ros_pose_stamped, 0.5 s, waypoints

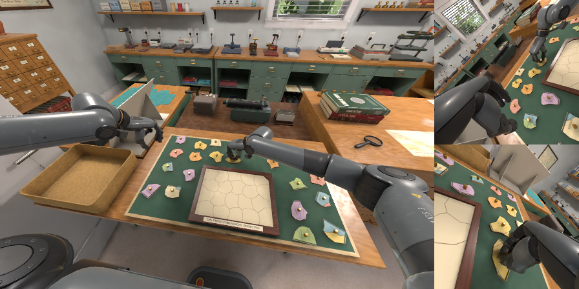R 629 3 855, 1 1 -100, 50 87 1, 2, tips 17 38 123, 24 56 124, 6 57 124, -13 40 61. L 495 325 1044, 0 1 -100, -91 41 0, 37, tips 17 -20 124, 26 -74 125, 6 -73 124, -13 -40 67. Base. Camera 130 13 1441, 70 11 -71, 15 -99 0
right_pose: {position: {x: 0.6287, y: 0.0026, z: 0.8551}, orientation: {x: 0.260, y: 0.966, z: 0.004, w: 0.002}}
right_gripper: {position: 0.0021}
right_thumb: {thumb_x: 0.0166, thumb_y: 0.0383, thumb_z: 0.1231}
right_index: {index_x: 0.0244, index_y: 0.0565, index_z: 0.1241}
right_middle: {middle_x: 0.0056, middle_y: 0.0571, middle_z: 0.1240}
right_ring: {ring_x: -0.0132, ring_y: 0.0404, ring_z: 0.0614}
left_pose: {position: {x: 0.4953, y: 0.3252, z: 1.0439}, orientation: {x: -0.544, y: 0.839, z: 0.004, w: 0.004}}
left_gripper: {position: 0.0371}
left_thumb: {thumb_x: 0.0166, thumb_y: -0.0197, thumb_z: 0.1238}
left_index: {index_x: 0.0260, index_y: -0.0736, index_z: 0.1248}
left_middle: {middle_x: 0.0056, middle_y: -0.0731, middle_z: 0.1243}
left_ring: {ring_x: -0.0131, ring_y: -0.0402, ring_z: 0.0669}
base: {forward: 0.0000, left: 0.0000, turn_left: 0.000}

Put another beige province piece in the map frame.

right_pose: {position: {x: 0.6231, y: 0.0074, z: 0.8895}, orientation: {x: 0.260, y: 0.966, z: 0.004, w: 0.000}}
right_gripper: {position: 0.0000}
right_thumb: {thumb_x: 0.0176, thumb_y: 0.0493, thumb_z: 0.1201}
right_index: {index_x: 0.0244, index_y: 0.0511, index_z: 0.1223}
right_middle: {middle_x: 0.0056, middle_y: 0.0518, middle_z: 0.1214}
right_ring: {ring_x: -0.0132, ring_y: 0.0404, ring_z: 0.0579}
left_pose: {position: {x: 0.5177, y: 0.3239, z: 1.0187}, orientation: {x: -0.544, y: 0.839, z: 0.004, w: 0.004}}
left_thumb: {thumb_x: 0.0171, thumb_y: -0.0194, thumb_z: 0.1236}
left_index: {index_x: 0.0258, index_y: -0.0737, index_z: 0.1247}
left_middle: {middle_x: 0.0056, middle_y: -0.0728, middle_z: 0.1246}
left_ring: {ring_x: -0.0131, ring_y: -0.0402, ring_z: 0.0670}
base: {forward: 0.0001, left: 0.0000, turn_left: 0.001}
